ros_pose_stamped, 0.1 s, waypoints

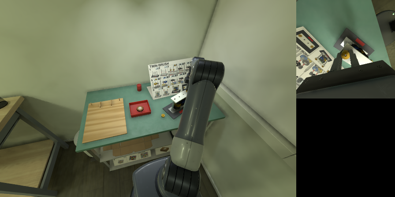R 539 -332 981, 0 1 -100, -96 28 1, 25. Base. Head -16 46. Camera 18 131 1543, 67 -19 -72, -28 -96 0
pose: {position: {x: 0.5388, y: -0.3318, z: 0.9808}, orientation: {x: -0.598, y: 0.801, z: 0.005, w: 0.001}}
gripper: {position: 0.0254}
base: {forward: 0.0000, left: 0.0000, turn_left: 0.000}
head: {pan: -0.279, tilt: 0.802}

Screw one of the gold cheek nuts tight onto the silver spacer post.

pose: {position: {x: 0.5387, y: -0.3331, z: 0.9806}, orientation: {x: -0.530, y: 0.848, z: 0.003, w: -0.003}}
gripper: {position: 0.0163}
base: {forward: 0.0000, left: -0.0001, turn_left: 0.000}
head: {pan: -0.282, tilt: 0.801}
